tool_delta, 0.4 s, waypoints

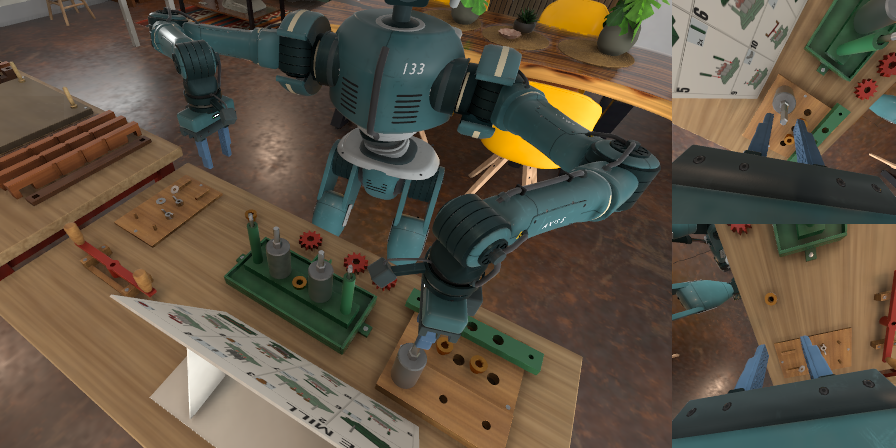R -241 487 671, 0 100 0, -53 0 -85, 46. L 152 482 260, -1 100 -1, 21 1 98, 30. Base. Camera 1475, 3 72 70, 100 -5 0

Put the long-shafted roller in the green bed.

R500500500 L499501575500499501500 B500500500
